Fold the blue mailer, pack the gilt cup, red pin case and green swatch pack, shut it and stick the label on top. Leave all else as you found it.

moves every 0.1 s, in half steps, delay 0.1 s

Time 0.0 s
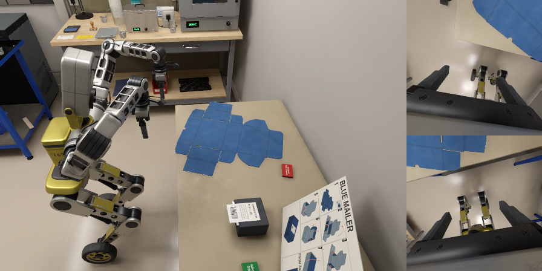C542 R441678463500600500509500400110e417636396 L447690551500600500509500400110e382641581

hold
E497510
E489535
E479566
E472589
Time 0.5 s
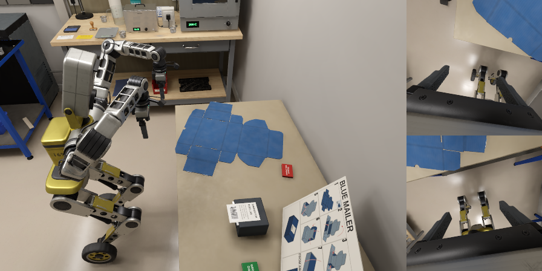C542 R441678463500600500509500400110e417636396 L447690551500600500509500400110e382641581

E472592
E478571
hold
hold
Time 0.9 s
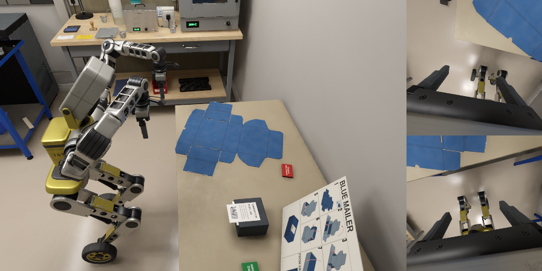C542 R441678463500600500509500400110e417636396 L447690551500600500509500400110e382641581

hold
hold
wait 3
R500498500 L500498500
R500490500e500490500 L500490500e500490500
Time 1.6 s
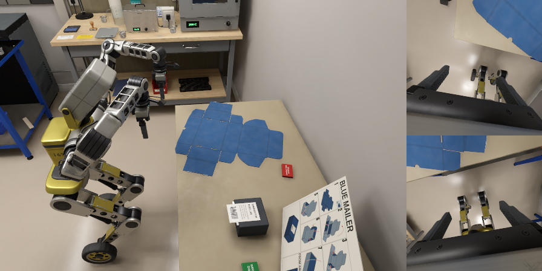C542 R441678463500600500509500400110e417636396 L447690551500600500509500400110e382641581

R500480500e500480500 L500480500e500480500
R500470500e500468500 L500470500e500468500
R500462500e500462500 L500462500e500462500
R500452500e500458502 L500452500e500456498
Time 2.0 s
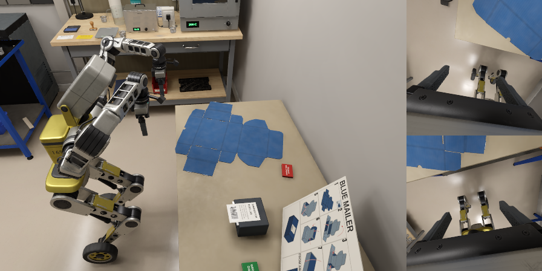C542 R441672463500600500509500400110e417630396 L447683551500600500509500400110e382634580

R500448500e500456502 L500448500e500456498
R500450500e500456502 L500450500e500456498
R500456500e500456500 L500456500e500458500
R500458500e500458500 L500458500e500458500
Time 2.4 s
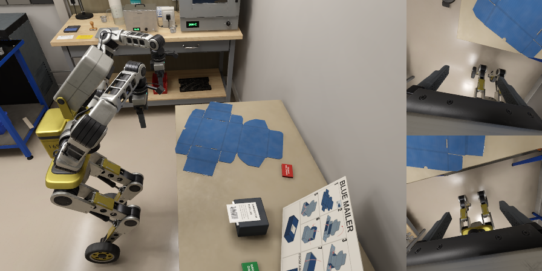C542 R441661463500600500509500400110e416620397 L447673551500600500509500400110e382625580

R500458500e500458500 L500458500e500458500
R500460500e500458500 L500460500e500458500
R500460500e500458500 L500460500e500458500
R500460500e500458500 L500460500e500458500
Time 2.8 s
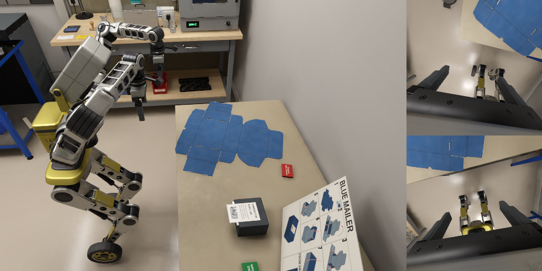C542 R441652463500600500509500400110e416611397 L447664551500600500509500400110e382616580

R500458500e500458500 L500458500e500458500
R500458500e500458500 L500456500e500458500
R500460500e500458500 L500460500e500458500
R500460500e500458500 L500460500e500458500
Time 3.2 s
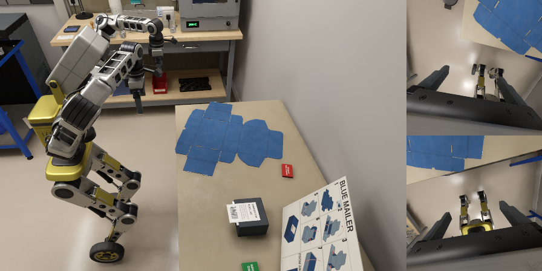C542 R441643463500600500509500400110e416602397 L447655551500600500509500400110e382607580

R500458500e500458500 L500460500e500458500
R500458500e500458500 L500458500e500458500
R500458500e500458500 L500458500e500458500
R500460500e500458500 L500458500e500458500
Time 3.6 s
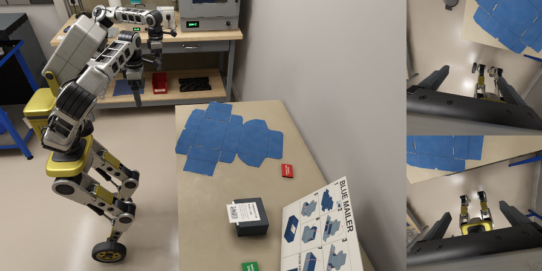C542 R441634463500600500509500400110e416593397 L447646551500600500509500400110e382598580

R500458500e500458500 L500460500e500458500
R500458500e500458500 L500460500e500460502
R500460500e502460500 L500462500e500460502
R500468500e502460498 L500468500e500460502
